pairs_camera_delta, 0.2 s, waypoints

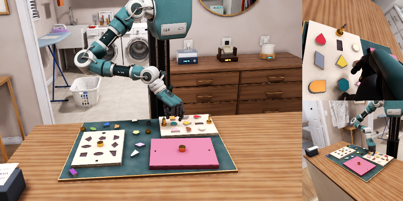R 102 77 1210, 5 91 40, 88 15 -45, 27, tips 15 18 125, 15 76 125, 6 43 74, -10 41 65, -22 39 59. Base. Camera 1495, -4 -92 -39

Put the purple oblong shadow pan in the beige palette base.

position x=-30 y=-23 z=-34 rotation rx=+0.3 ry=+7.2 rz=+3.1 grip=-1 thumb thumb_x=+1 thumb_y=+1 thumb_z=+0 index index_x=+0 index_y=+0 index_z=+0 middle middle_x=+0 middle_y=+0 middle_z=+0 ring ring_x=+0 ring_y=-1 ring_z=+1 little little_x=+1 little_y=+0 little_z=+0 | base forward=+0 left=+0 turn_left=+0.0
